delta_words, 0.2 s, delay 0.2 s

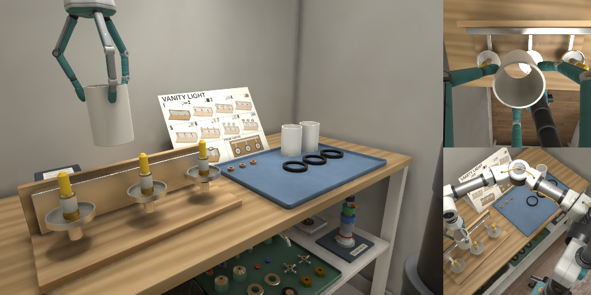R -232 52 541, 1 100 0, 99 -1 13, 73, tips 0 -40 199, 39 21 199, -38 21 199. Base. Camera 369, -1 30 95, 100 3 0

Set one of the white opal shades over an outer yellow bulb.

R left 66 down 49 near 77 ccw 1 close 15t500510499i479493496m521492496 B500500500
